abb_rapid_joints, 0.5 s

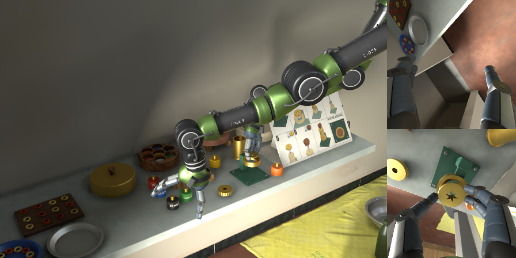R joints -10 17 65 38 -68 104, 577 -66 112, 1 -1 -100, -25 -97 1, 48, tips 0 -34 145, 12 32 147, -12 32 146. L joints 23 56 21 -4 -87 -23, 733 484 240, 48 0 -88, -88 0 -48, 126, tips 0 75 145, 12 -74 147, -12 -74 147. Torso joints 826. Base. Camera 392 1576 1061, 22 -86 -45, -97 -23 -4
T_ROB_R: MoveAbsJ [-10.2,17.0,65.2,38.5,-67.6,104.2], vmax, fine, tool0;
T_ROB_R: g_MoveTo 48.4;
T_ROB_R: Set_thumb [0.0,-33.7,145.1];
T_ROB_R: Set_index [11.5,31.5,146.6];
T_ROB_R: Set_middle [-11.5,32.1,146.2];
T_ROB_L: MoveAbsJ [23.3,56.0,20.6,-4.5,-86.9,-22.7], vmax, fine, tool0;
T_ROB_L: g_MoveTo 126.1;
T_ROB_L: Set_thumb [0.0,75.2,145.4];
T_ROB_L: Set_index [11.5,-74.1,146.5];
T_ROB_L: Set_middle [-11.5,-74.1,146.5];
Set_torso [826.2];
Set_base [0.0,0.0,0.0];

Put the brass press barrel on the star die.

T_ROB_R: MoveAbsJ [-13.9,7.1,94.3,25.1,-80.5,83.5], vmax, fine, tool0;
T_ROB_R: g_MoveTo 78.8;
T_ROB_R: Set_thumb [0.0,-48.3,145.2];
T_ROB_R: Set_index [11.5,47.9,146.5];
T_ROB_R: Set_middle [-11.5,47.4,146.2];
T_ROB_L: MoveAbsJ [23.3,56.2,20.1,-4.5,-86.7,-22.6], vmax, fine, tool0;
